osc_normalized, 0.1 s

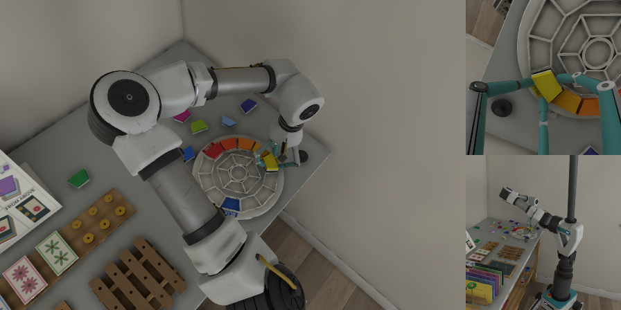R -111 -546 40, 0 0 -100, 49 -87 0, 39, tips 0 -23 198, 28 14 200, -19 12 199. Base. Camera 178 -226 818, -20 -42 -88, -95 30 7

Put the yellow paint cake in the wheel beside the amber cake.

[0.001, -0.006, -0.017, 0.000, 0.000, 0.000, 0.73, 0.000, 0.000, 0.000, 0.000, 0.000, 0.000, 0.000, 0.000, 0.000, 0.000, 0.000, 0.000]
